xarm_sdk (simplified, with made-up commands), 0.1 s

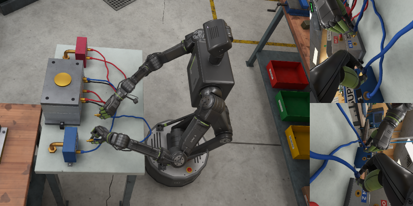R 587 138 81, 70 2 -71, 13 98 15, 2, tips 14 34 124, 16 58 124, 7 45 62, -10 43 56, -22 42 51. L 622 291 79, 69 14 -71, -20 98 0, 3, tips 16 -35 123, 16 -60 125, 7 -45 63, -10 -43 56, -22 -42 50. Base. Camera 551 1049 1620, -15 -54 -83, -99 5 14
right.set_servo_cartesian([587.0, 138.1, 80.8, 168.0, 43.4, 164.2])
right.set_gripper_position(16)
right.move_thumb(13.7, 34.4, 123.6)
right.move_index(16.1, 57.8, 123.7)
right.move_middle(6.8, 44.5, 62.2)
right.move_ring(-10.0, 43.3, 55.7)
right.move_little(-21.8, 41.8, 50.8)
left.set_servo_cartesian([621.7, 291.3, 79.5, 179.7, 44.7, -168.8])
left.set_gripper_position(25)
left.move_thumb(15.7, -34.6, 123.4)
left.move_index(16.0, -60.0, 124.7)
left.move_middle(6.5, -44.7, 62.5)
left.move_ring(-9.8, -43.2, 56.1)
left.move_little(-22.3, -42.1, 50.4)
base.move(0.0, 0.0, 0.0)

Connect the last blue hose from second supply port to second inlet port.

right.set_servo_cartesian([628.8, 118.9, 65.2, 166.6, 43.6, 167.8])
right.set_gripper_position(0)
right.move_thumb(20.0, 69.4, 105.9)
right.move_index(22.9, 26.1, 105.8)
right.move_middle(6.8, 44.6, 62.3)
right.move_ring(-10.1, 43.6, 55.4)
right.move_little(-21.4, 41.8, 50.8)
left.set_servo_cartesian([643.5, 286.6, 70.6, 179.7, 44.6, -175.8])
left.set_gripper_position(3)
left.move_thumb(16.7, -58.6, 113.4)
left.move_index(20.0, -36.0, 113.7)
left.move_middle(6.5, -45.7, 61.5)
left.move_ring(-10.0, -42.5, 55.8)
left.move_little(-22.1, -42.1, 50.3)
base.move(0.1, 0.0, 0.0)
